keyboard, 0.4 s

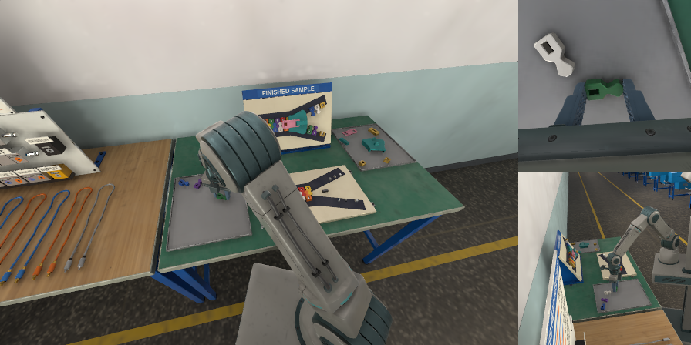R -153 646 441, 0 100 0, 97 0 -25, 43. Base. Head 12 49. Camera 669, 0 75 66, 100 0 0

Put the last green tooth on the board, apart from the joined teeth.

> d42 r36 s1 q9 x10
